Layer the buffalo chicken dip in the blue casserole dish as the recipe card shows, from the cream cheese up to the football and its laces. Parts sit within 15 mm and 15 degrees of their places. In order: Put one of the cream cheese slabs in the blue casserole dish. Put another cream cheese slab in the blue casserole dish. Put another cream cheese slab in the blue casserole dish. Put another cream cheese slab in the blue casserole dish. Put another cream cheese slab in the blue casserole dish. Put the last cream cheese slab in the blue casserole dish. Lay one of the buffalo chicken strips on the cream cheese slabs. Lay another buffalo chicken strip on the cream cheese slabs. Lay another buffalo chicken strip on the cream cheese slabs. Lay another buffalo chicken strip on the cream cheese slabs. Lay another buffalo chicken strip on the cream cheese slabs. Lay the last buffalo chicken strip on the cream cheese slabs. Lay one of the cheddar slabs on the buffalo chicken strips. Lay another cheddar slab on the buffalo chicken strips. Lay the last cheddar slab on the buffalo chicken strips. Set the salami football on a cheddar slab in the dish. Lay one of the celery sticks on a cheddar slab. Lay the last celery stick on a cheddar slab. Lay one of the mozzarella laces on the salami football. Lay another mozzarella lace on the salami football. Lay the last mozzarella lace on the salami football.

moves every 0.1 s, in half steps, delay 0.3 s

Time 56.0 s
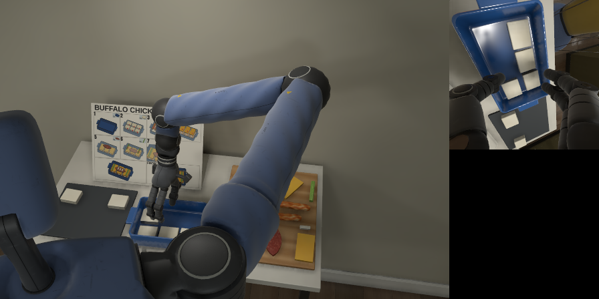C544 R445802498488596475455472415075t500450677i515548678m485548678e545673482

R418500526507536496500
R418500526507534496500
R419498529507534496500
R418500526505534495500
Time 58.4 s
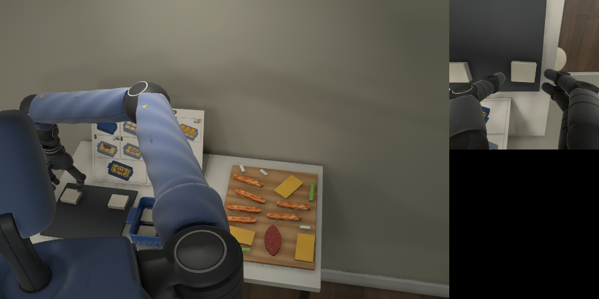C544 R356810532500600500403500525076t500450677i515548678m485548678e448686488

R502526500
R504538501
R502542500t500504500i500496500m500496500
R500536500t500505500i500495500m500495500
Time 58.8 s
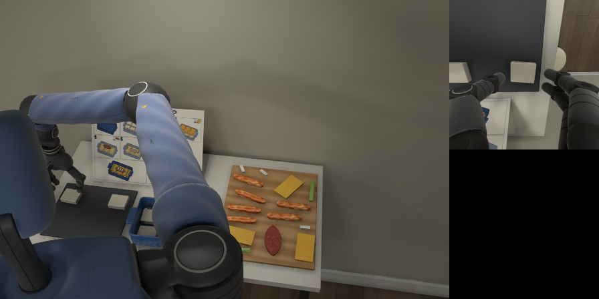C544 R356810532500600500403500525076t500450677i515548678m485548678e447687488

R499524498t500505500i500495500m500495500
R499510496t500505500i500495500m500495500
Rt500505500i500495500m500495500
Rt500505500i500495500m500495500
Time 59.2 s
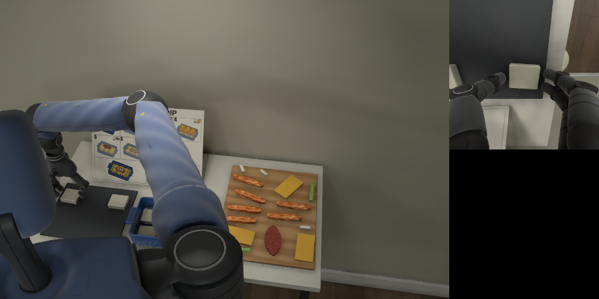C544 R357820533500600500403500525071t500453677i515546678m485546678e446693487

R499494498t500501500i500495500m500495500
R499488498t500503499i500498499m500498499
R500476498t500507498i500496499m500496499
R503456497t500512498i500494499m500494499
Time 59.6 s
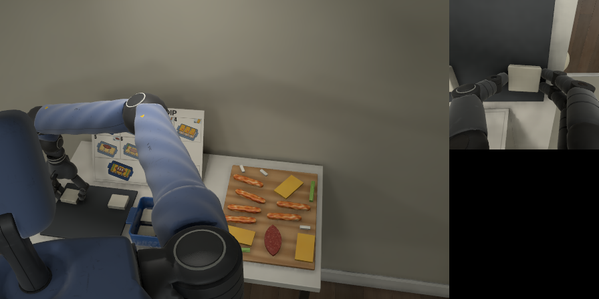C544 R357822532500600500403500525062t500457677i515541678m485541678e446694486

R510438494m500493499e517460508
R531426489i500492499m500492499
R557422484500498500500e569440522
R584448476m500491499e583440523
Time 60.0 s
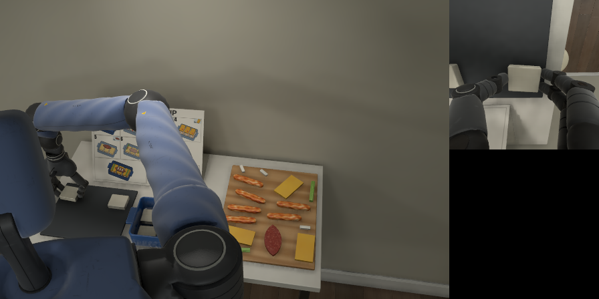C544 R357817533500600500403500525060t500458676i515541678m485541678e447691487

R599474470498498500500e594460520
R604494469498496500500e599486515
R606502469e603498509
R606504469496498499500e600498505
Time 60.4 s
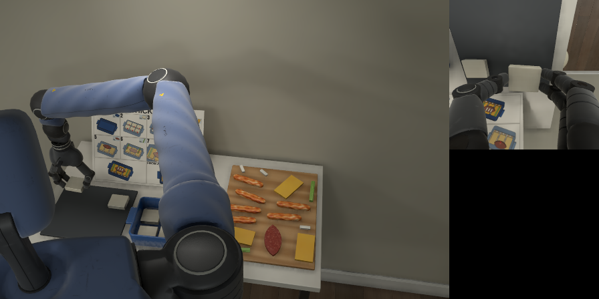C544 R369803529500600501403499524059t500459676i515541678m485541678e463677492

R604504469496496499500
R604502467
R606504467499498498500
R604502469500498498500
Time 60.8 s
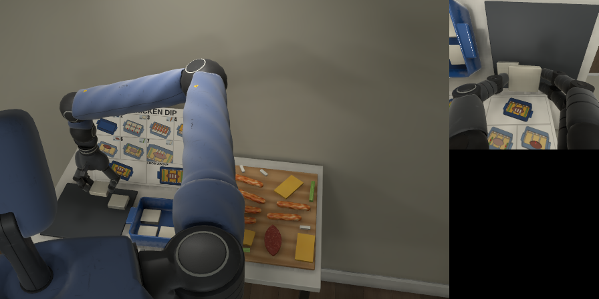C544 R392803523499600501402499522059t500459677i515541678m485540678e487674494

R601502470500496500500e596496485
R604502469e597492481
R604500469498498500500e598498476
R603500471499498498500
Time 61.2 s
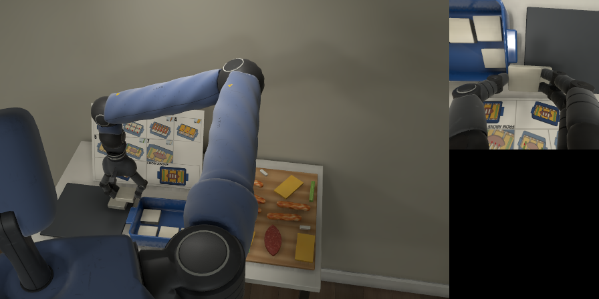C544 R415804516500600501402499520059t500459677i515541678m485540678e511674492

R604504469499498498500
R599502470498496500500
R591500472
R566500480
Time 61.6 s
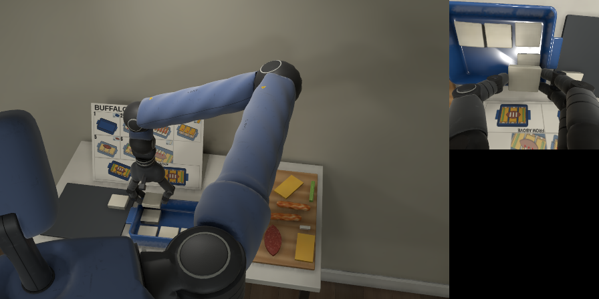C544 R439805509499600500402499517059t500459677i515541678m485540678e533672487

R540500487
R518498492500500498500
hold
hold
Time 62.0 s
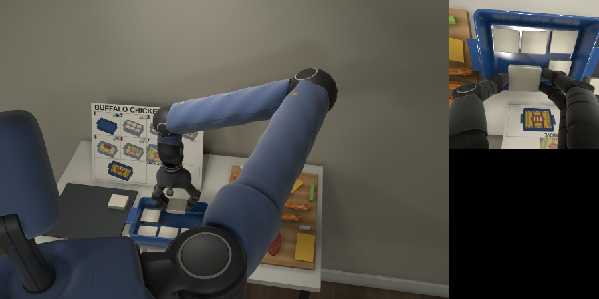C544 R458805504499600500401499516059t500459677i515540678m485540678e551673479

R499508498
R499522498
R499540498500498498500
R499554498
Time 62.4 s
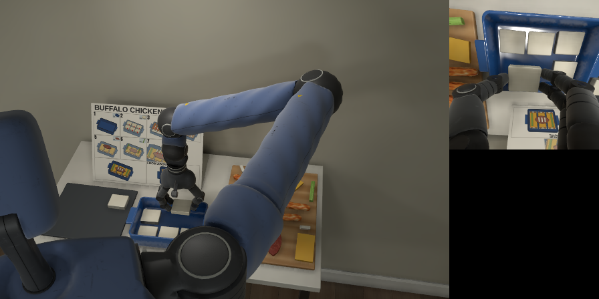C544 R460806503500600500401500516059t500459677i515540678m485540678e554673478

R499552498500500500500
R499538498
R499526496
R499518496t500508499i500494499m500494499
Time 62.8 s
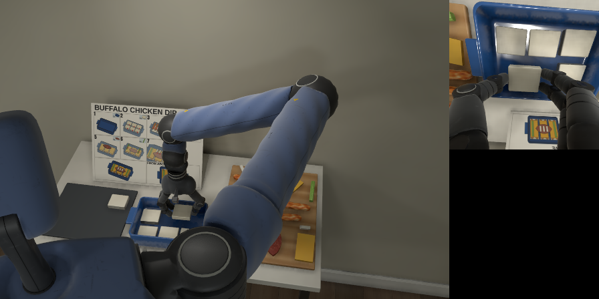C544 R461815503501600500401501515059t500459677i515540678m485540678e551678479

Rt500503500i500498500m500498500
R499500498t500499500i500501500m500501500
Rt500498500i500502500m500502500
Rt500497500i500503500m500503500
